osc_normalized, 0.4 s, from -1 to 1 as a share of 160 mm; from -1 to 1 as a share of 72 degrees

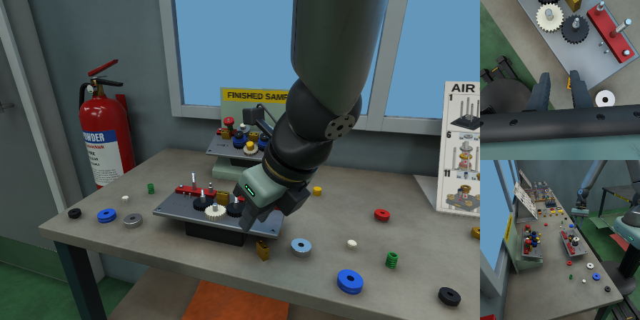R 443 -46 87, 24 39 -89, 86 -50 1, 26. Base. Camera 92 -137 345, 87 29 -39, 31 -95 -1

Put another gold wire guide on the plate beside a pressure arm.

[-0.090, -0.233, -0.183, 0.120, -0.088, -0.168, 0.53, 0.000, 0.000, 0.000]
